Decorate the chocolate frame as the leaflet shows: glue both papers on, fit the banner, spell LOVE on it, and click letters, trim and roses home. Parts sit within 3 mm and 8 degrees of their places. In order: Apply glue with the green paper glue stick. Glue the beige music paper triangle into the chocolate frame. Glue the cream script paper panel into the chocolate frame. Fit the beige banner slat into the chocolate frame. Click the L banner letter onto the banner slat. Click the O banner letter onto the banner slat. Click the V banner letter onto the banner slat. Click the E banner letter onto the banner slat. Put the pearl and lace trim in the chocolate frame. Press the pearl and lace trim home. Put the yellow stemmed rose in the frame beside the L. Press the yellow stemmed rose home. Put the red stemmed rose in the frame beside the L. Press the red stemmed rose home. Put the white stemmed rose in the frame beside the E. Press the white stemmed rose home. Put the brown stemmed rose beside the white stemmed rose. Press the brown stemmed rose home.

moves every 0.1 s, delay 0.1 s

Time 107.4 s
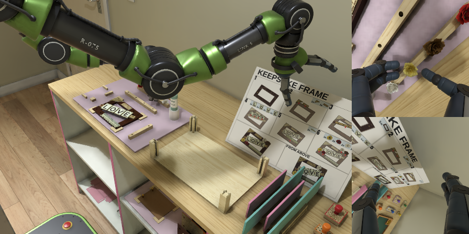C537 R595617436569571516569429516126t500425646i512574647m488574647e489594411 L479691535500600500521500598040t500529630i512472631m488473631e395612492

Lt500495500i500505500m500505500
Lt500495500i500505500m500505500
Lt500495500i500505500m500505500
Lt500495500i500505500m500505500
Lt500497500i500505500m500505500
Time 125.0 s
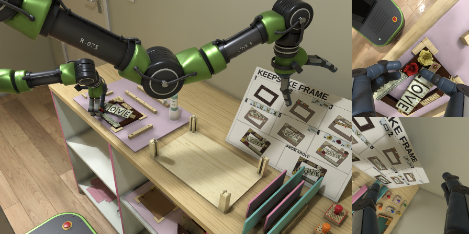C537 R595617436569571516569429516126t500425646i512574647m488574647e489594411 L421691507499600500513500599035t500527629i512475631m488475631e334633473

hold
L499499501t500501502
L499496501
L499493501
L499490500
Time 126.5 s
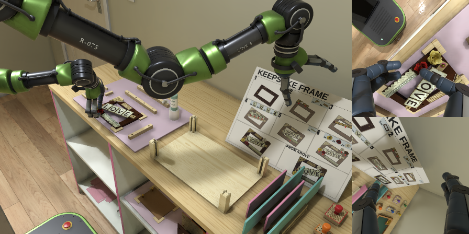C537 R594617436569571516569429516126t500425646i512574647m488574647e489594411 L420689502500600500513500599034t500526629i512475631m488475631e332633473

hold
hold
hold
L500495500t500504501i500497500m500497500
L505488502
L520485507499501500500t500504501m500497500
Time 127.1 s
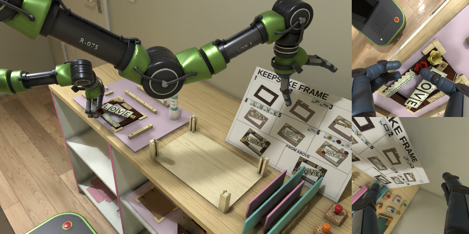C537 R594617436569571516569429516126t500425646i512574647m488574647e489594411 L420689502500600501513499599037t500528629i512474631m488474631e332633473

L537487513500502500500t500501500
L552492518500503500500
L562496521500504500500
L566498523500504499500
L567499524500505499500
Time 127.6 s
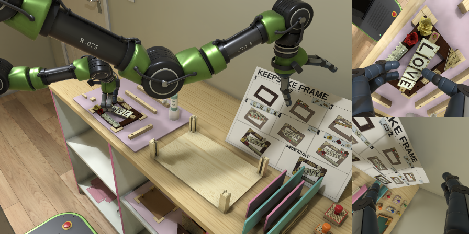C537 R595617436569571516569429516126t500425646i512574647m488574647e489594411 L438685507499600500516500599041t500530630i512472631m488472631e347633475

L568499523500505499500
L568498523500505499500
L567498523500504499500
L567498523500504499500
L565498522500504499500
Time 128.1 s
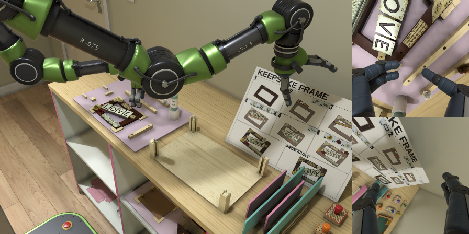C537 R595617436569571516569429516126t500425646i512574647m488574647e489594411 L465685516499600500522500598041t500530630i512472631m488472631e374626481

L562498521500504499500
L551498518500504499500
L538498513
L522498508
hold
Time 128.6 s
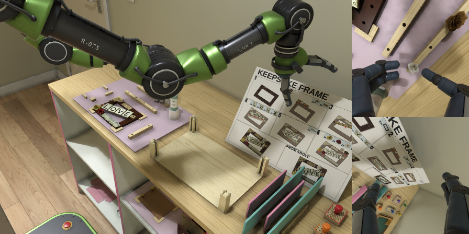C537 R595617436569571516569430516126t500425646i512574647m488574647e489594411 L488685523499600499527501596041t500530630i512472631m488472631e399610487

hold
hold
hold
hold
L498507500
L497513500501501500500
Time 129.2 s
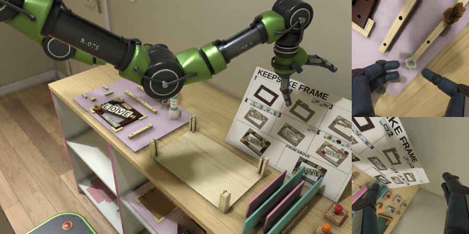C537 R594617436569571516569429516126t500425646i512574647m488574647e489594411 L489685524500600500527500596041t500530630i512472631m488472631e402607488

L497516500
L497515500
L498509500500500499500
hold
L498501500
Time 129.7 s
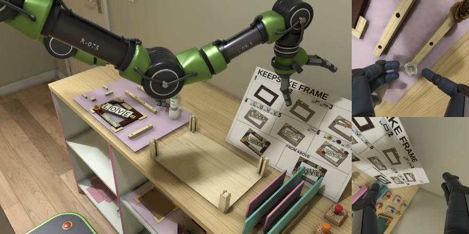C537 R595617436569571516569429516126t500425646i512574647m488574647e489594411 L489691524500600500528500596041t500530630i512472631m488472631e404605489

hold
hold
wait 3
L497498500
hold
hold
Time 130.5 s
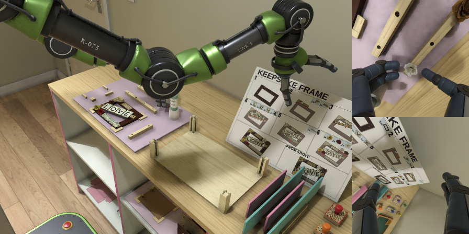C537 R595617436569571516569429516126t500425646i512574647m488574647e489594411 L489691524500600500528500596041t500530630i512472631m488472631e404605489

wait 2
Lt500495500i500506500m500505500
hold
Lt500495500i500506500m500505500
Lt500495500i500506500m500505500
Lt500495500i500506500m500505500
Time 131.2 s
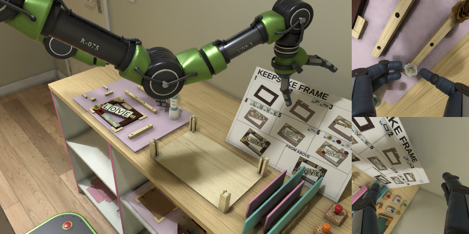C537 R595617436569571516569429516126t500425646i512574647m488574647e489594411 L489691524500600500528500596031t500525630i512478631m488476631e404605489

Lt500495500i500506500m500505500
Lt500495500i500506500m500505500
Lt500495500i500506500m500505500
Lt500500499i500500499m500505500
Lt500501499m500505500
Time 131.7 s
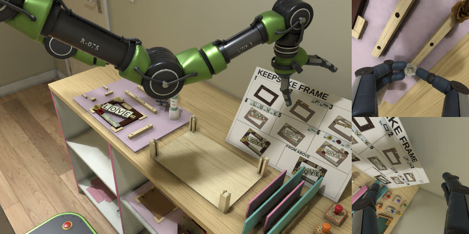C537 R595617436569571516569429516126t500425646i512574647m488574647e489594411 L489691524500600500528500596017t500519630i512484632m488484631e404605489

Lt500496498i500504498m500501499
Lt500492497i500507498m500502498
Lt500490495i500508497m500504497
Lt500491496
Lt500492496
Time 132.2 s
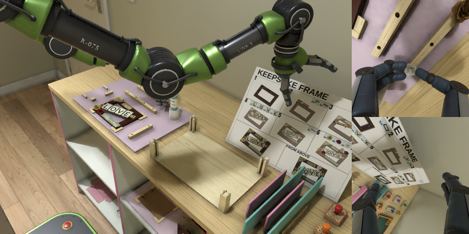C537 R595617436569571516569429516126t500425646i512574647m488574647e489594411 L489691524500600500528500596015t500517629i512485631m488485630e404605489

Lt500493497
Li500508496
hold
hold
L497491499
L493484498
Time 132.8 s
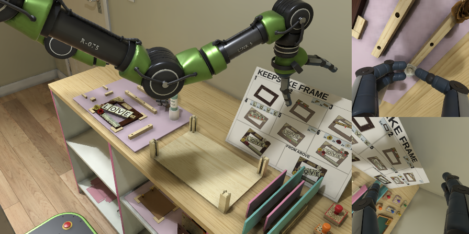C537 R595617436569571516569429516126t500425646i512574647m488574647e489594411 L489691524500600500528500596015t500517629i512485631m488485630e404605489

L481481492499499500500
L466483485497498501500
L452489479495497501500i500509495m500506497
L443493475493496502500t500491496i500510494
L439497474493495502500i500511494m500507497
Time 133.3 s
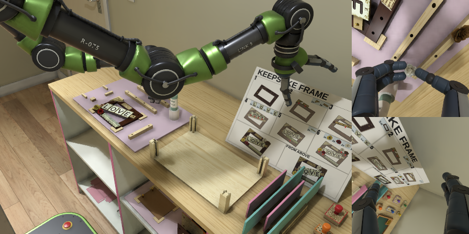C537 R595617436569571516569429516126t500425646i512574647m488574647e489594411 L479685519500600497526503597015t500517629i512485631m488485630e392615486

L441499475493495502500
L451500479494496502500
L463500484495497502500
L477500490
Lt500492496i500510494m500506497
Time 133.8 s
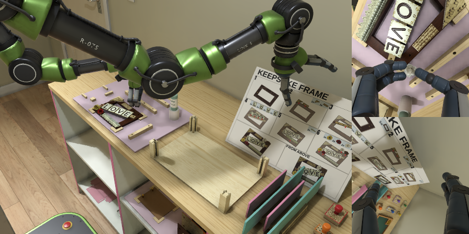C537 R594617436569571516569429516126t500425646i512574647m488574647e489594411 L459685511498599489520511597015t500517629i512485631m488486630e373626481

Lt500494498i500509495m500504498
hold
hold
hold
hold
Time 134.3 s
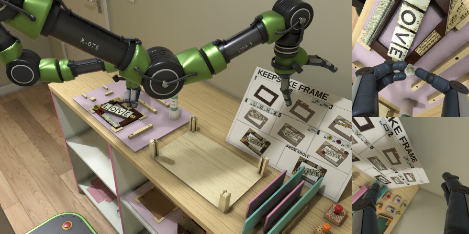C537 R595617436569571516569429516126t500425646i512574647m488574647e489594411 L457685510497599488520512597015t500517630i512485631m488486630e370627481

L496507501
L495513502
L494516502
L495514501500500499500
L497511501
L498508500
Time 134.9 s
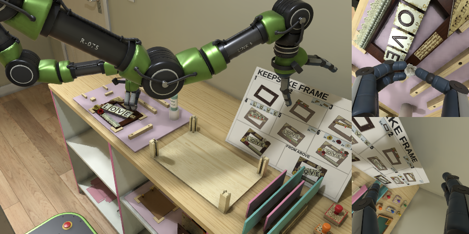C537 R595617436569571516569429516126t500425646i512574647m488574647e489594411 L456689511497599488520512597015t500517630i512485631m488486630e370627481

hold
hold
hold
L498500500
hold
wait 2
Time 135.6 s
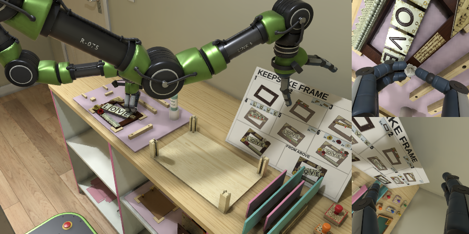C537 R595617436569571516569429516126t500425646i512574647m488574647e489594411 L456692511498599488520512597015t500517630i512485631m488486630e369628481

Lt500495498i500507496m500503499
Lt500498500i500502499m500501500
L499499500t500501500i500499500m500499500
Lt500502500i500498500m500498500
Lt500503499i500497500m500496500
Lt500504500i500496500m500495500
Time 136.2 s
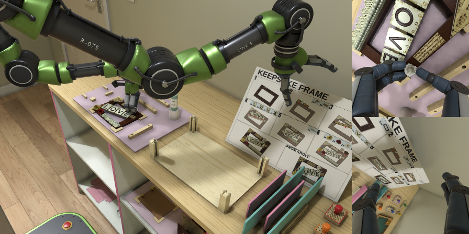C537 R595617436569571516569429516126t500425646i512574647m488574647e489594411 L456691511498599488520512597019t500519630i512483631m488484631e369628481

Lt500507500i500491500m500491500
Li500491499
Li500494499
Li500498499
hold
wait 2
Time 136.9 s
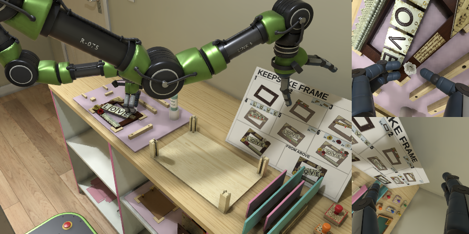C537 R595617436569571516569429516126t500425646i512574647m488574647e489594411 L456691511498599488520512597035t500527630i512474630m488475631e369628481

hold
L499498500
L499495500502500499500
L499491499504500499500
L498489499506500499500
L498488498507500499500
L496491491507501499500
L494495484507501499500
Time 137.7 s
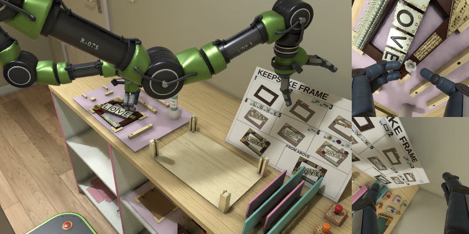C537 R595617436569571516569429516126t500425646i512574647m488574647e489594411 L456689511499600493520507598035t500527630i512474630m488475631e368628480

L494499481505500499500
L495502484
L496505490
L497507495
hold
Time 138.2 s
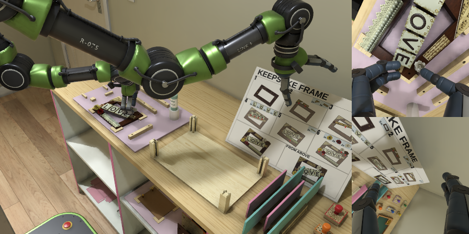C537 R594617436569571516569429516126t500425646i512574647m488574647e489594411 L454688505500600500520500598035t500527630i512474630m488475631e365629477

hold
hold
L499495501t500502500i500498500m500497500
L500488504t500503500
L504485517500502500500m500498500
L509486532500504500500t500501500
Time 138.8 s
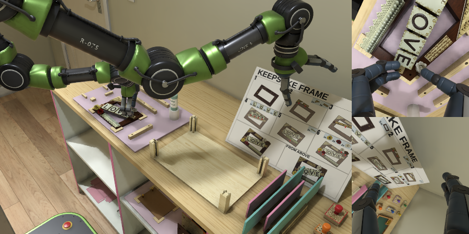C537 R595617436569571516569429516126t500425646i512574647m488574647e489594411 L454688505500600500520500598039t500528630i512473630m488473631e365629477

L514491547500507500500
L517496557500509500500
L519498562500510500500
L519499563500510500500
L518499562500509499500
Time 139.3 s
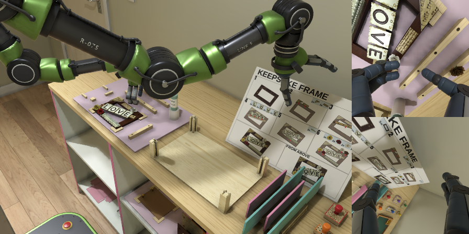C537 R595617436569571516569429516126t500425646i512574647m488574647e489594411 L460685522500600499529501596040t500530630i512472630m488472631e372627483

L517499558501509499500
L514499547501507499500
L510498536501506499500
L505498521
hold
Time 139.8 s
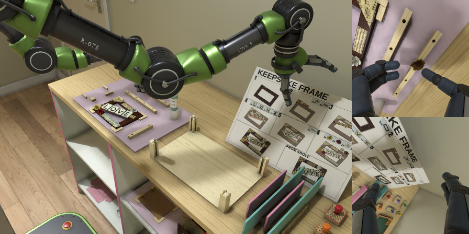C537 R595617436569571516569429516126t500425646i512574647m488574647e489594411 L468685543500600499539501592040t500530630i512472630m488472631e382621493

hold
L499499501
hold
hold
L499507500
L498514500
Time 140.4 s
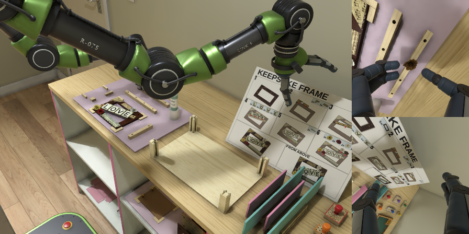C537 R595617436569571516569429516126t500425646i512574647m488574647e489594411 L469685546500600500541500591040t500530630i512472630m488472631e383620494

L498517500
L498516500
L498510501
hold
hold
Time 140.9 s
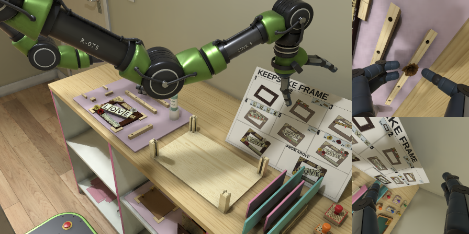C537 R595617436569571516569429516126t500425646i512574647m488574647e489594411 L469690546500600500541500591040t500530630i512472630m488472631e383619494

hold
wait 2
Lt500496500i500504500m500504500
Lt500495500i500505500m500505500
Lt500495500m500505500
Lt500495500i500505500m500505500
